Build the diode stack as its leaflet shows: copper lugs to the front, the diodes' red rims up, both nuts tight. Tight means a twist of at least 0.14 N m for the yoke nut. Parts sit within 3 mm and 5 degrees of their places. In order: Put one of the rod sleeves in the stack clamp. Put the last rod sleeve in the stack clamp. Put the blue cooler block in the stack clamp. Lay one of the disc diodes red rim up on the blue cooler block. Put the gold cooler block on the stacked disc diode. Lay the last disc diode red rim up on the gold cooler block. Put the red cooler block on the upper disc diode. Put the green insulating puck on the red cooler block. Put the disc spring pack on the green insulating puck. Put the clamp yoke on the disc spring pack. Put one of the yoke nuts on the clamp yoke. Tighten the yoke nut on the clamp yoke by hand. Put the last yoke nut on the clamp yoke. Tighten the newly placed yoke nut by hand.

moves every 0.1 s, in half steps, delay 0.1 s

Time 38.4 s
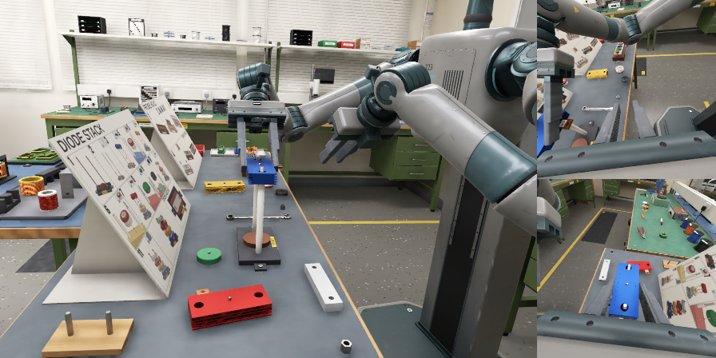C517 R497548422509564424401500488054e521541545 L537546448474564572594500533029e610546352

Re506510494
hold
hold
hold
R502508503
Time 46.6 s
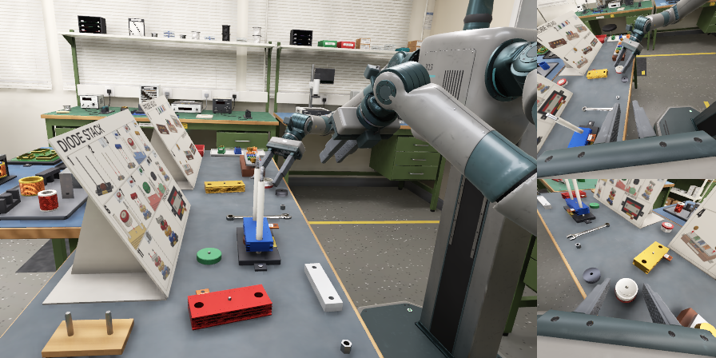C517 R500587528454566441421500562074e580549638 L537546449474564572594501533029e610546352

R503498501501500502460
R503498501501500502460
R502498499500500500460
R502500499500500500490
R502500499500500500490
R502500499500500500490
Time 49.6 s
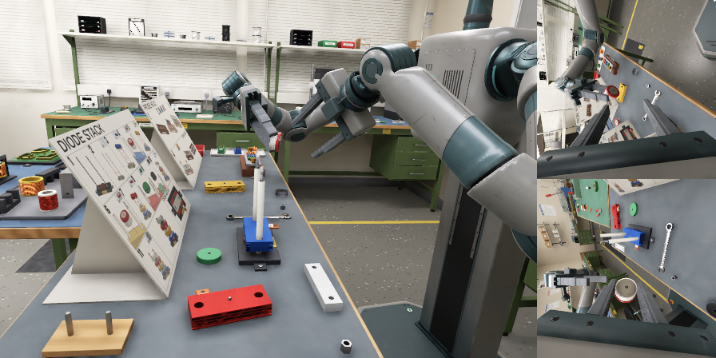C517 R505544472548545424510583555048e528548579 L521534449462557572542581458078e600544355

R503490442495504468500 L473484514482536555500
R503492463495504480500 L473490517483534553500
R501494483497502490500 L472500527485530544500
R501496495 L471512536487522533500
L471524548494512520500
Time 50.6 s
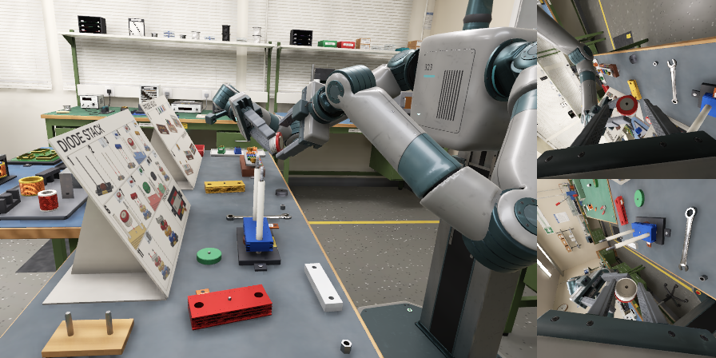C517 R505543464552534422525582552048e527550571 L508541465460552576495581442078e590552367

L495508515
L500502507500500500460
L502498503500500500460
L503498501500500500460
L503498501500500500490
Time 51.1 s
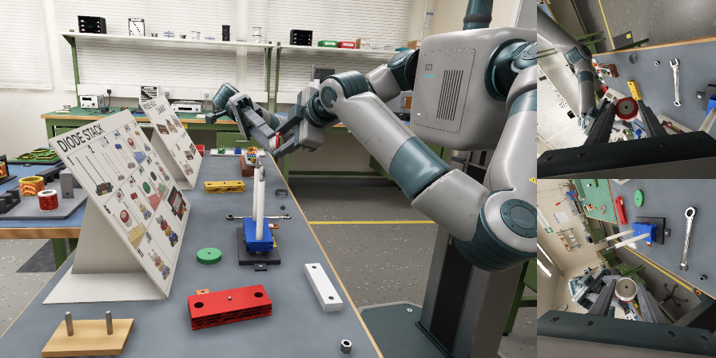C517 R505542464552534422525582552048e527550572 L507542466460552576495581442051e589552369

L503498501500500500490
L503498501500500500490
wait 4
R503498501500500500524
hold
hold
hold
R499496505
R494494513
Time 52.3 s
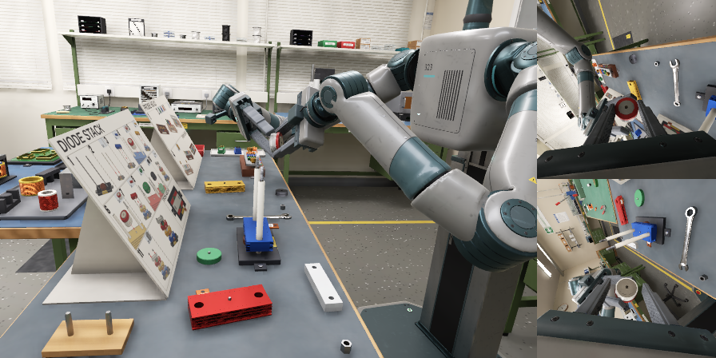C517 R505542464552534422525582552072e527550572 L507542466460552576495581442051e589552369

R483486529
R471478548
R459470564500500504500
R457470573500498512500
R461474568499494529500 L502494499502498499500
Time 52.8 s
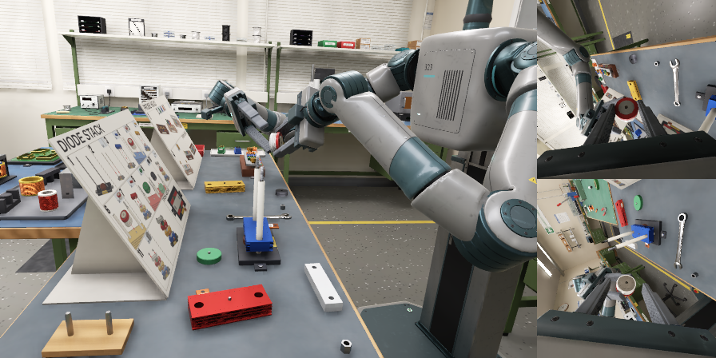C517 R499539473552535422524582552072e525545577 L507542466460552576495581442051e589552369

R470484555499490545500 L502488496501496495500
R478490544497488558500e491472524 L500478488504490484500
R482492539499488564500e497478525 L496468479507484470500
R483492538498488567500 L492460467510476459500
R483492541500488566500 L490454457511472449500
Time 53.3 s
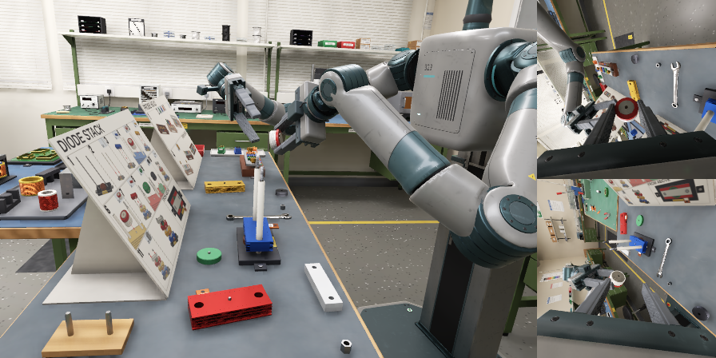C517 R492536484541552425487585551072e524539584 L507539464462555575510583445051e586548368

R484492540500488566500 L491454450514468445500
R484490540500488566500 L489458443514468442500
R486488539500488566500 L488464442514468442500e478458490
R485486537502488564500 L486468438514468442500e479460492
R484486540502488564500 L485474437514468442500
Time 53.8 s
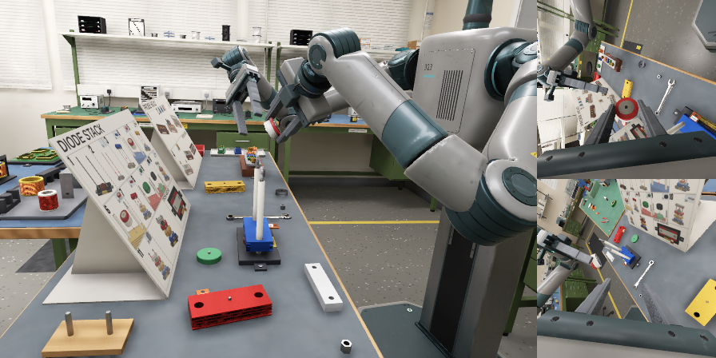C517 R488534493517567427443567548072e526536594 L504530452470562572556573461051e581538365

R484484540502488564500 L486480434512468443500
R486484539502486564500 L486486434512466443500
R486484539502486564500 L487492436512466443500
R486484539502488562500 L484498435514466442500
R487486536502490557500 L484506435514468442500
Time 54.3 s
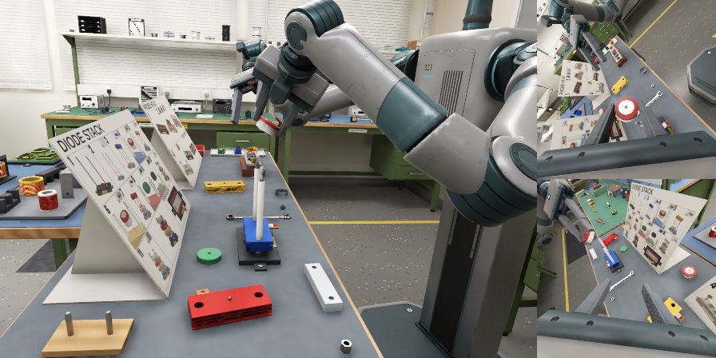C517 R484531502489569429413529541072e532535606 L500527437481566573590542486051e579530362

R490486530501490548500 L486518438512468443500
R494490520503492536500 L487532444512470446500
R498494513502496522500 L492552456509474457500
L496578474506484475500
L501596490
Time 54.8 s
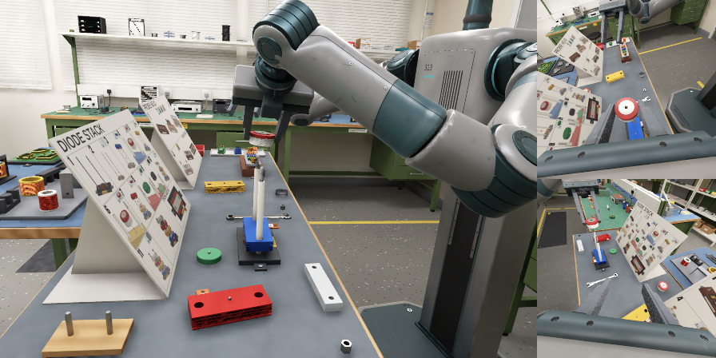C517 R482529507473564429407500536072e537536613 L497535425490564576599503510051e580530361

L502604499501498497500
L503606501
R501498502 L503606501
L503602501
L502594499
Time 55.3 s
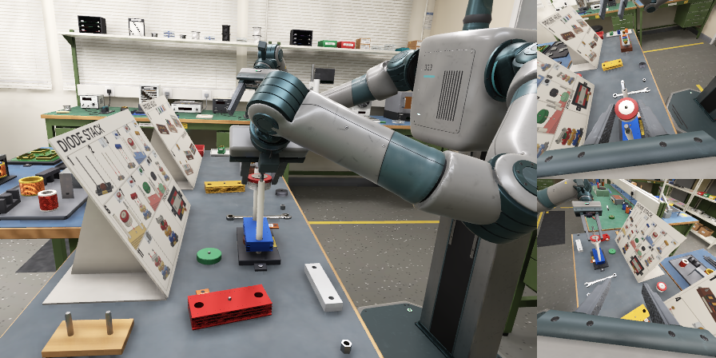C517 R482529507472564429407500536072e538536613 L497559425491564576599500512051e585540363

L502580499
L502558499
L503534501
hold
hold
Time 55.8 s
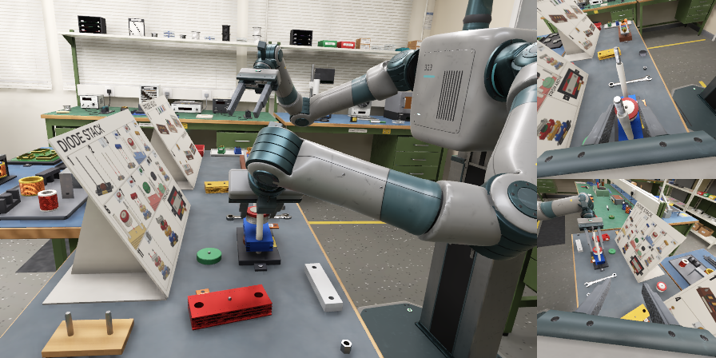C517 R482529507472564429407500536072e538536613 L497573424491564576599500512051e587545365

hold
hold
L502498499
L502500496
L502504496503502501500
L502506496
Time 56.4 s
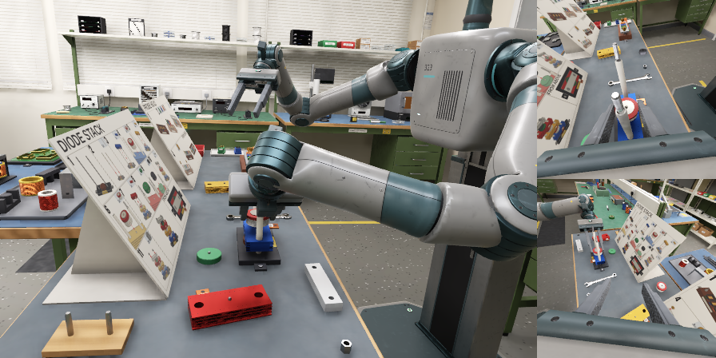C517 R482529507472564428407500536072e538536613 L497574424491564576599500512051e587546365

L503508498
L502508499
L503508501
L503506501
L503504501
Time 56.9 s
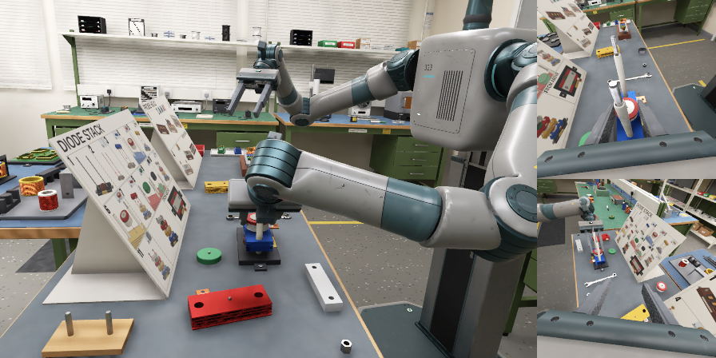C517 R482529507472564428407500536072e538536613 L497577424491563577599500511051e587547365

L502502499
L502500499
L502498499
L502496499
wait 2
L502498499500500500517
hold
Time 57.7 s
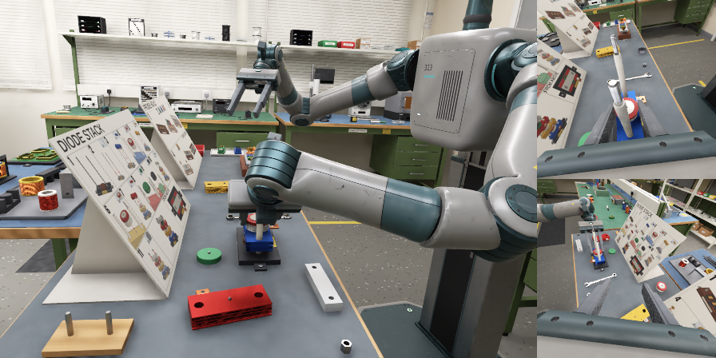C517 R482529507472564428407500536072e537536613 L497577424491563577599500511054e587547365

L503498501
hold
L503494498
L504490491
L505480478
L506468464
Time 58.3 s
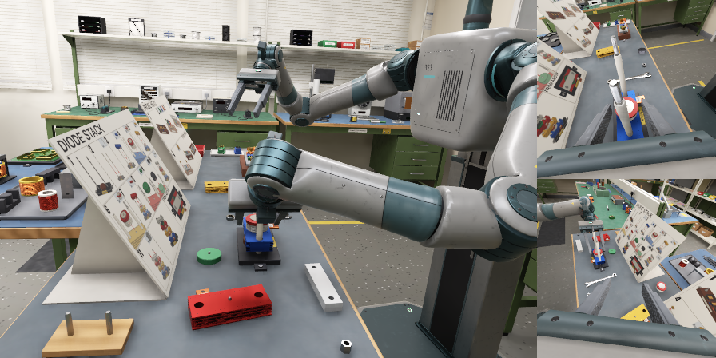C517 R482529507472564428407500536072e537536613 L497575422492563577599500511068e587546365

L507456449
L508448439e500470481
L510446435e500472484
L509448441
L508458451
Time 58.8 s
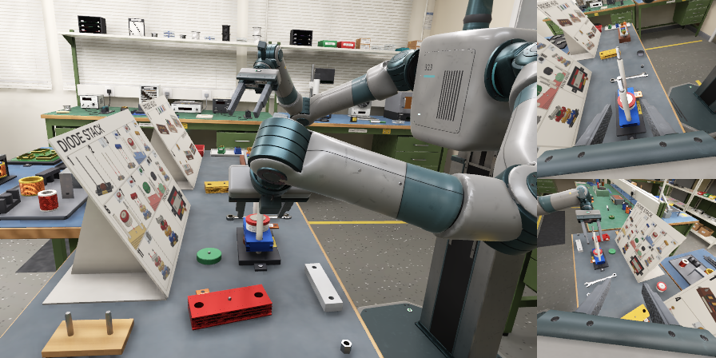C517 R482529507472564428407500536072e538536613 L499565409491563577599500511068e588540360

L505470466
L505480481
L504490491
hold
hold
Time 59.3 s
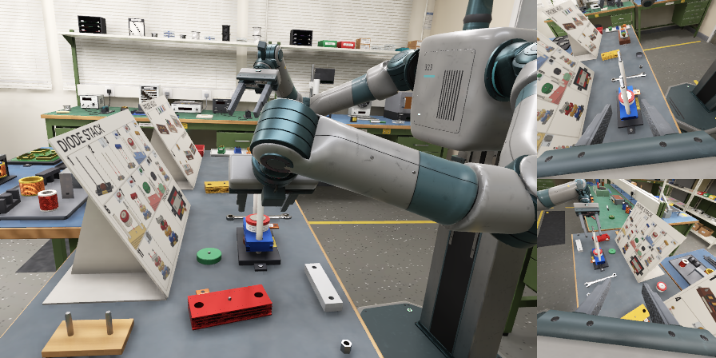C517 R482529507472564429407500536072e538536613 L499561405491563577599500511068e588537358

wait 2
Le499484491
Le503470482
Le506458475
Le504454476
Le504456479
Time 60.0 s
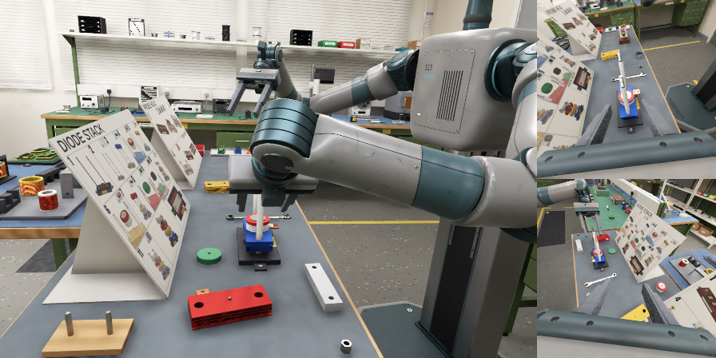C517 R482529507472564429407500536072e538536613 L499561405492563577599500511068e589530354

Le500456481
Le500458484
Le498454485
Le497458488
hold
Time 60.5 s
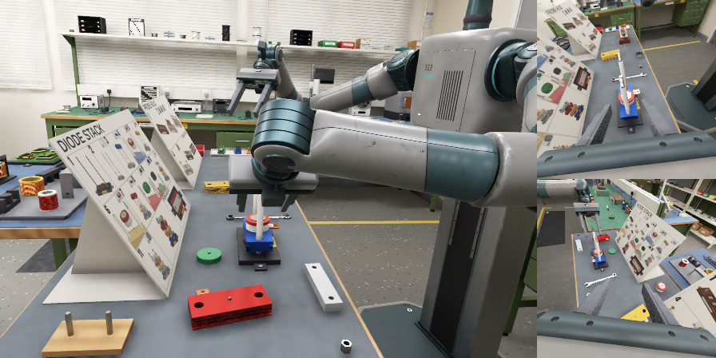C517 R482529507472564429407500536072e538536613 L499561405492563577599500511068e590520350

hold
hold
hold
R499496510 L500488504500496500512
R497492523 L501476509500492500500
R492484545 L499452517500486500500
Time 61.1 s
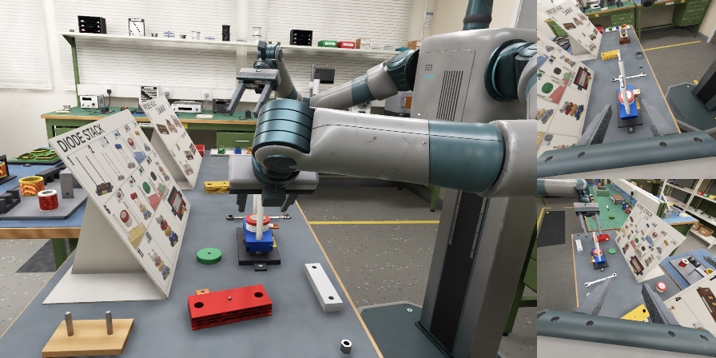C517 R481529508472564429407500536072e538535614 L499560405491563577599500512080e591519349

R488476566 L496430524498480501500
R481468589 L494408536498472501500
R477462601e524472544 L492396549500468500500
R478462600e523474538 L492392563501464502500
R482468586 L491396573501464502500
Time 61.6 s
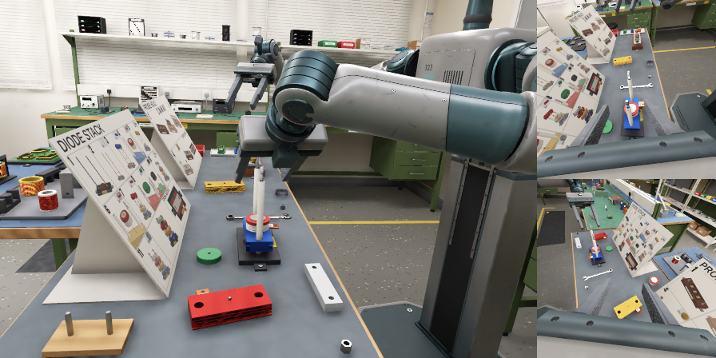C517 R477523525472564428407500536072e543530624 L497543412476564573595500531080e596511344

R487476564 L491406585503462501500
R491486543 L491416594503462501500
R496492521 L490430604503462501500e468452512
L492444610501464502500e458450519
L491460617501464502500e443456530
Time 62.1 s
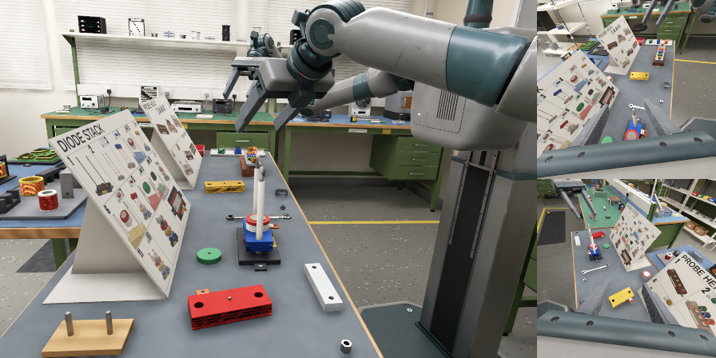C517 R474519536473564428407500536072e546527628 L494524432456564563582500557080e592500345

L494474621502462499500
L492490622502462499500
L489504621502462499500
L488516619501462502500
L489526617501462502500
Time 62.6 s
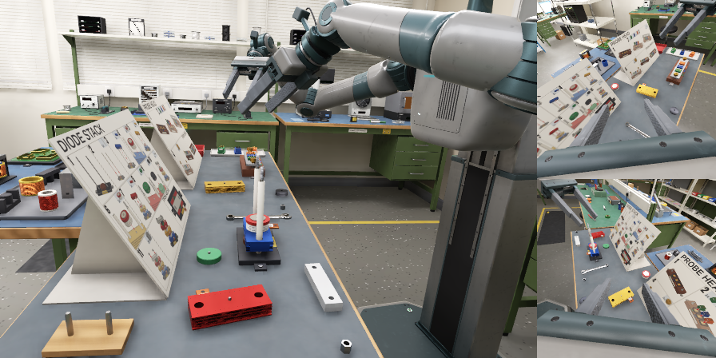C517 R474519536472564429407500536072e546527627 L492521459440564548562500578080e573495358

L489536614501462502500
L487544610501460502500e398532629
L487554606501460502500e406534639
L487562602501462502500
L487572594500462500500
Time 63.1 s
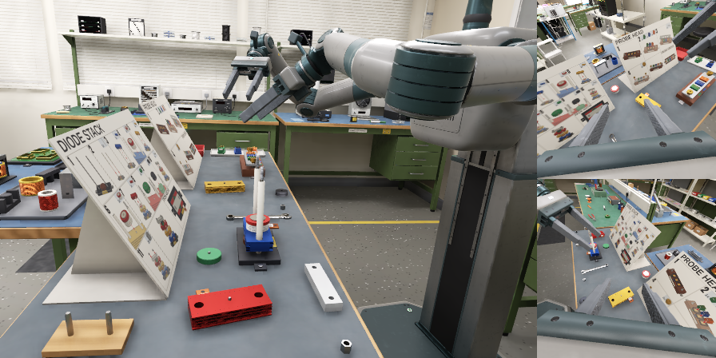C517 R474519536472564429407500536072e545527627 L488531485428564528536500593080e551502387

L486576588500462500500
L485584584500462500500
L484590578501462502500e470556644
L482596571501462502500e476528638
L481600565498462501500e479494635
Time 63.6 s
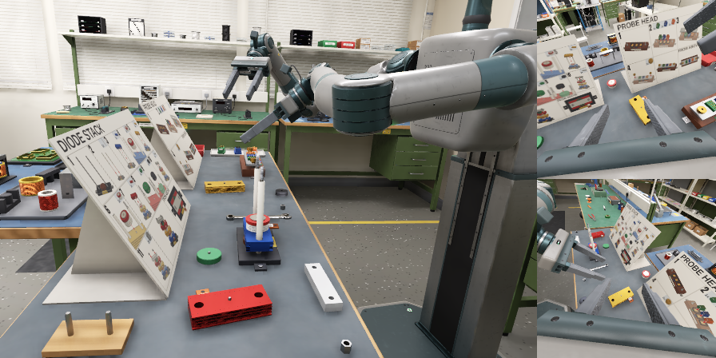C517 R474519536472564429407500536072e545527627 L484550505423564506508500600080e541514419

L479602557498464501500e484484636
L476602549500464500500e496506629
L479596538500468500500
L483584529502472499500
L490560518500480500500
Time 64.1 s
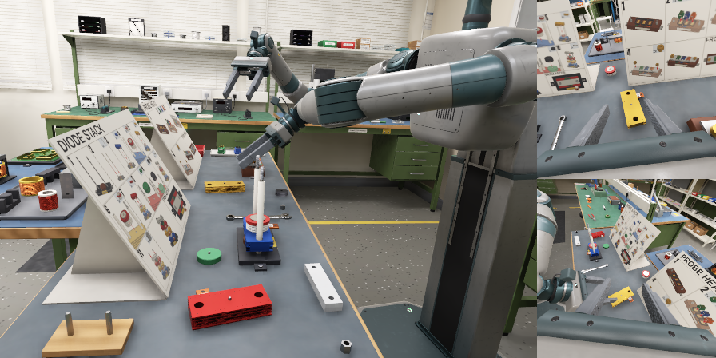C517 R474519536472564429407500536072e545527627 L479573517424563484480500598080e541517446

L494540509500488500500
L497520502500494500500
L500508500
hold
hold
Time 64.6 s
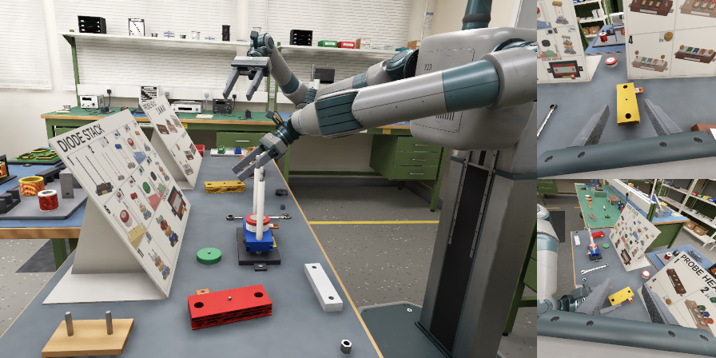C517 R474519536472564428407500536072e545527627 L477580519426563478472500596080e542520452

hold
hold
L501498497
L501498495
hold
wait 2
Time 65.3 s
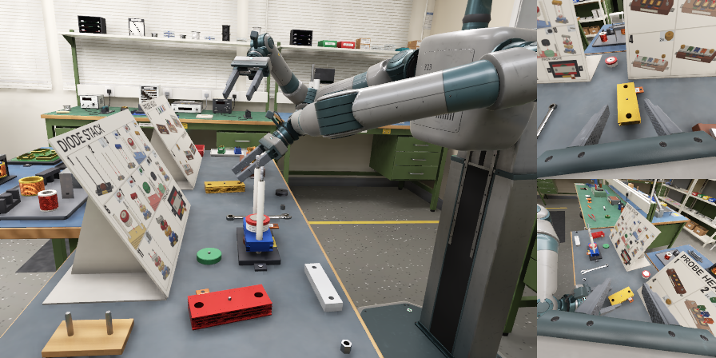C517 R474519536472564428407500536072e545527627 L477580519426563479473500596080e542521451

hold
L497504499500500500492
L492510498
L478522495502502499500
L469528491
L465530488
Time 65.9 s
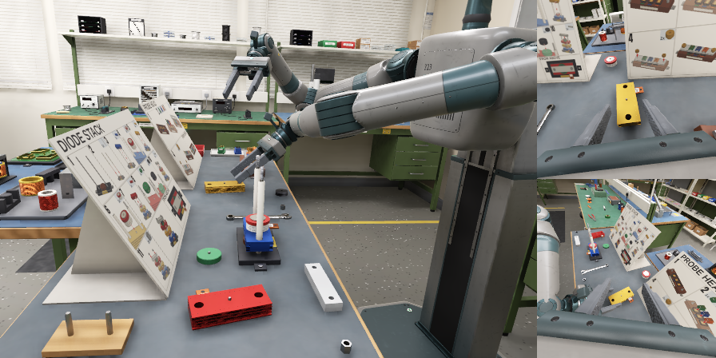C517 R474519536472564428407500536072e545527627 L474583518426564479473500596072e543522451

L468526489
L476520491
L484514493
hold
L499502498
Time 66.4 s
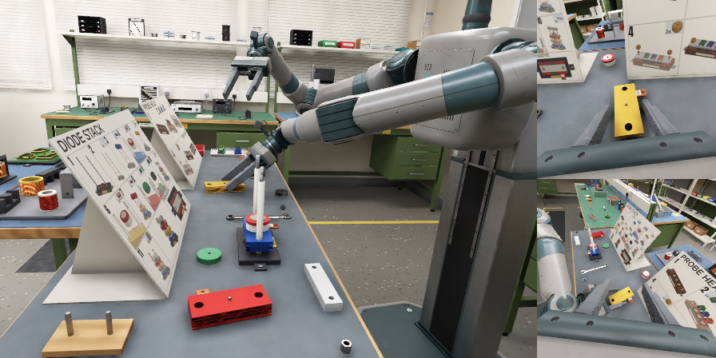C517 R474519536472564428407500536072e545527627 L468588517426564479473500596072e543524452

hold
L502498499500500500460
L502496499500500500460
L502496499500500500460
L502496499501500502490
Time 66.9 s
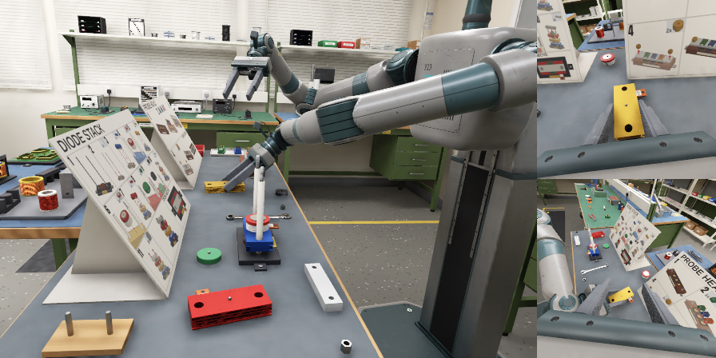C517 R474519536472564428407500536072e545527627 L468589517426564479473500596053e543524452

L503496498501500502490
L503496498500500500490
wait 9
L503484498
L503472498
L505450492501506502500
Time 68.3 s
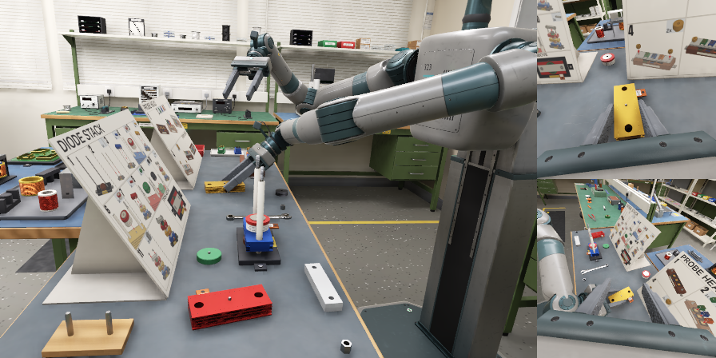C517 R474519536472564428407500536072e546527627 L468588516426564479473500596053e543523451

L506434482501516502500
L510414466501528502500
L514406450500538500500e482430373
L517402436500546500500e491420349
L521404427498550501500
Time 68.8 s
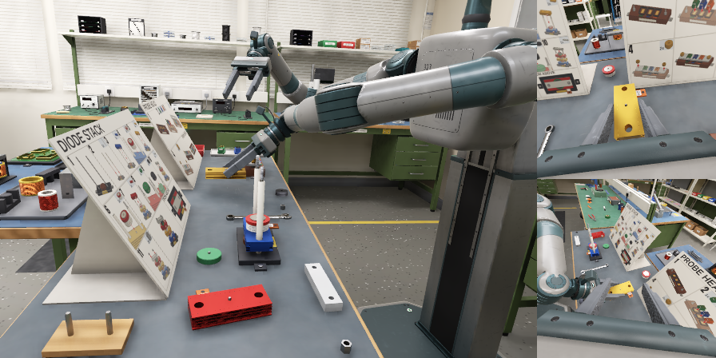C517 R474519536472564428407500536072e545527627 L469572510423564494491499600053e540511429

L524406420498552501500
L526410416498552501500
L528416411500552500500e549426337
Re497506495 L528420408500552500500e563424341
L531426404500552500500e575424350
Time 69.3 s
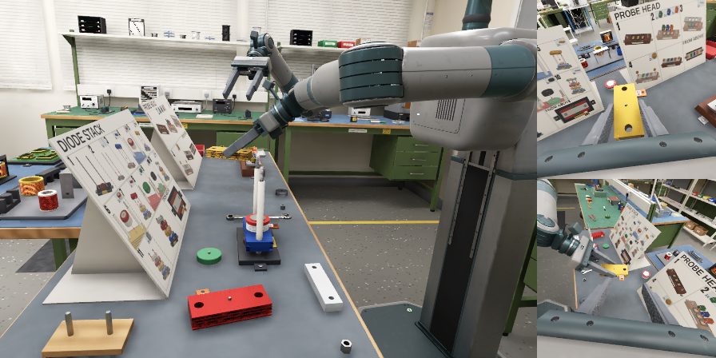C517 R474519536472564428407500536072e545527627 L474553493427564524531500595053e548494392

L533428400500552500500e586418359
L535436399500550500500e590412378
L533440400500548500500e589406400
L529448412501542502500e578412427
L523456423503536501500
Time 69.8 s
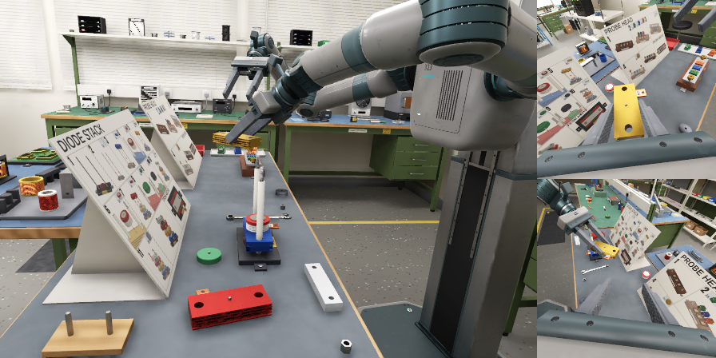C517 R474519536472564428407500536072e546527627 L482540471442565549565500576053e567475366

L520466432501528502500
L516468434501528502500e549516449
L520470429501530502500e548572440
L525472422503534501500e546602442
L531476411503538501500
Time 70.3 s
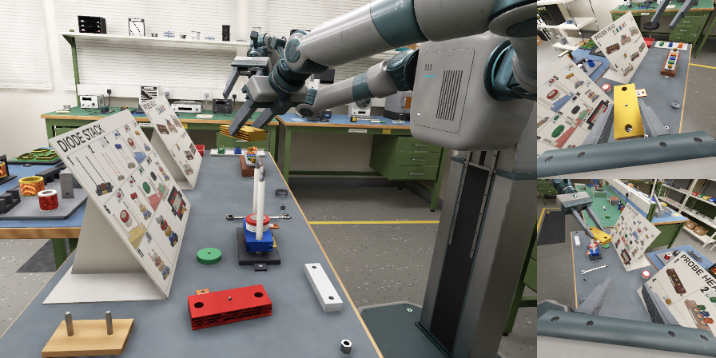C517 R474519536472564428407500536072e546527627 L486533456456565562581500558053e579479355

L536478397501544502500
L540484389501548502500
L541494386503550501500
R503498501 L537508396503546501500
L530524414503538501500
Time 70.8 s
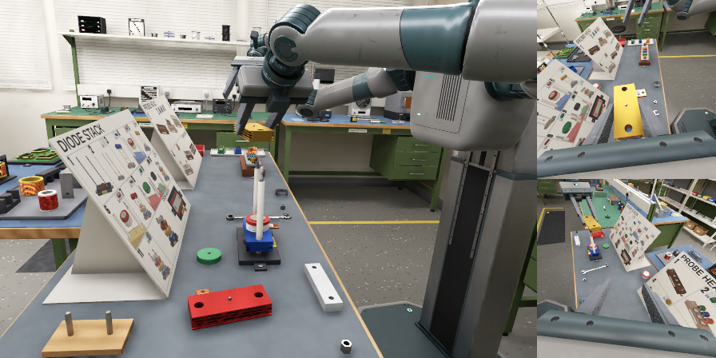C517 R474519536472564428407500536072e546527627 L494530433480564574596500526053e586492348

L520532441500526500500
L512534469
L505526490
hold
hold
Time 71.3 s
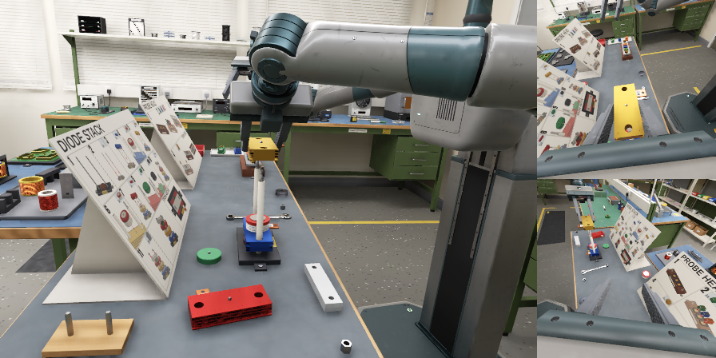C517 R474519536472564429407500536072e546527627 L497537423491564576599500512053e586497348

L503498498
hold
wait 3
L501498502
hold
hold
